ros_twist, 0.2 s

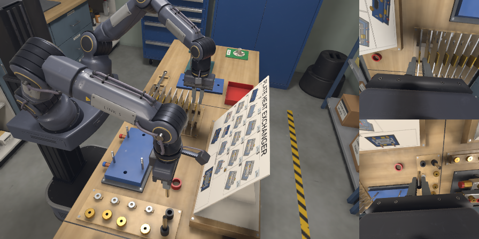R 565 -375 163, 0 0 -100, 0 -100 0, 11. L 569 43 138, 0 0 -100, -100 0 0, 16. Base. Camera 668 -753 756, -15 72 -67, 97 24 4

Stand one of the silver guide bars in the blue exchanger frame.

right_twist: {linear: {x: -0.123, y: 0.187, z: 0.030}, angular: {x: 0.00, y: 0.00, z: 0.00}}
right_gripper: {position: 0.000}
left_twist: {linear: {x: 0.000, y: 0.000, z: 0.000}, angular: {x: 0.00, y: 0.00, z: 0.00}}
left_gripper: {position: 0.016}
cmd_vel: {linear: {x: 0.000, y: 0.000}, angular: {z: 0.00}}
